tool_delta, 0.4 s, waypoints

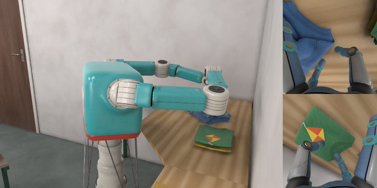R 344 428 1096, 0 100 -1, 50 1 86, 35, tips 0 -24 124, 97 0 108, 0 24 123, -96 0 108. L 384 503 1307, -1 100 8, 18 8 -98, 35, tips 0 24 124, 96 0 108, 0 -24 123, -95 0 109. Base. Camera 564, 0 28 96, 100 0 0

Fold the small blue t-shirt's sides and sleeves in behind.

R500500500500500500501i500500500m500500500r501500500 L511511547503501521499t500500500i499500500m500500500r499500499 B500500500
